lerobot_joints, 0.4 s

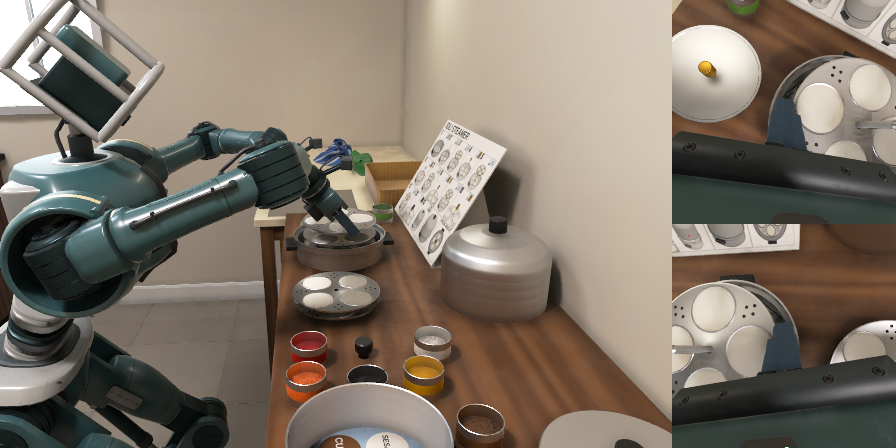R joints 111 4 -102 91 -108 73 85, 525 75 918, 61 8 -79, 13 -99 0, 0. L joints 99 61 -88 122 -117 83 70, 500 258 918, 61 9 -79, 14 -99 -1, 0. Torso joints 249. Base. Camera 293 -973 1315, 17 93 -34, 98 -19 -2
{"right_j1.pos": 110.6, "right_j2.pos": 4.3, "right_j3.pos": -102.3, "right_j4.pos": 91.4, "right_j5.pos": -108.2, "right_j6.pos": 73.0, "right_j7.pos": 85.0, "right_grip.pos": 0, "left_j1.pos": 98.9, "left_j2.pos": 61.4, "left_j3.pos": -88.4, "left_j4.pos": 122.5, "left_j5.pos": -117.1, "left_j6.pos": 82.6, "left_j7.pos": 69.8, "left_grip.pos": 0, "t1.pos": 248.8, "forward.pos": 0.0, "left.pos": 0.0, "turn_left.pos": 0.0}

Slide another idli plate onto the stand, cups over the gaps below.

{"right_j1.pos": 110.0, "right_j2.pos": 4.9, "right_j3.pos": -102.7, "right_j4.pos": 92.3, "right_j5.pos": -109.0, "right_j6.pos": 72.3, "right_j7.pos": 85.6, "right_grip.pos": 0, "left_j1.pos": 98.0, "left_j2.pos": 61.9, "left_j3.pos": -88.7, "left_j4.pos": 122.9, "left_j5.pos": -118.0, "left_j6.pos": 81.5, "left_j7.pos": 70.0, "left_grip.pos": 0, "t1.pos": 248.8, "forward.pos": 0.0, "left.pos": 0.0, "turn_left.pos": 0.0}
